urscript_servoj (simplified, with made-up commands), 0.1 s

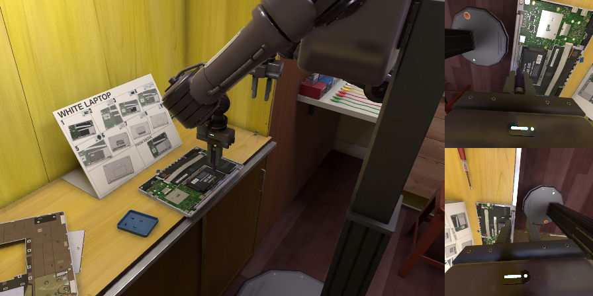R joints -21 5 -12 132 -1 -110 94, 322 -172 1047, 0 -1 -100, -99 -16 0, 32. L joints 40 17 -77 79 -72 -44 51, 369 25 879, 0 0 -100, 100 4 0, 15. Torso joints 937. Base. Camera -99 800 1501, 42 -73 -54, -85 -52 5
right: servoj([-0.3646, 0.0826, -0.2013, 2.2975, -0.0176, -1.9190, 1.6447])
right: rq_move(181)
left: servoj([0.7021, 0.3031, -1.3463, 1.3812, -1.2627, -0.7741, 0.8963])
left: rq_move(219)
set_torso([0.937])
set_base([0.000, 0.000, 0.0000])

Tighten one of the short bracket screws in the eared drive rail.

right: servoj([-0.3640, 0.0829, -0.2017, 2.2982, -0.0178, -1.9199, 1.6453])
left: servoj([0.6332, 0.2923, -1.2473, 1.3726, -1.2838, -0.8512, 1.2807])
left: rq_move(255)
